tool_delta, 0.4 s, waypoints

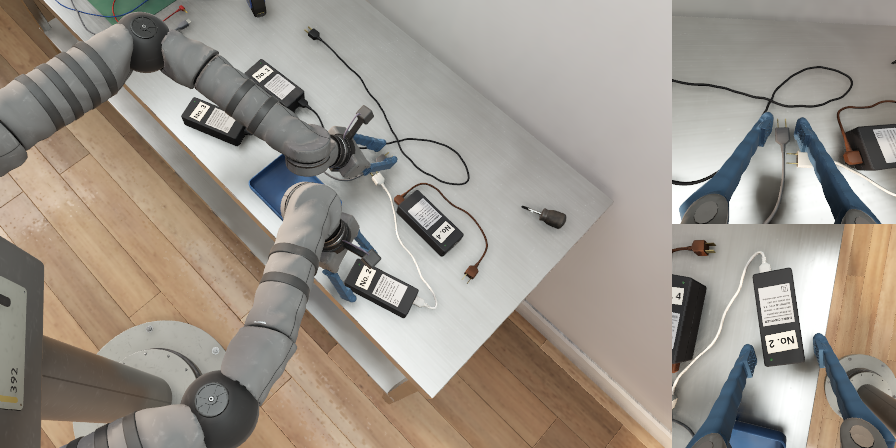R 71 1016 298, 36 92 -16, -46 3 -89, 82. L 130 1027 572, 64 68 36, 48 0 -87, 31. Camera 1063, 2 93 37, 100 -3 0

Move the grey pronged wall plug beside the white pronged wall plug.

R531552437513506483500 L527489436493498508500
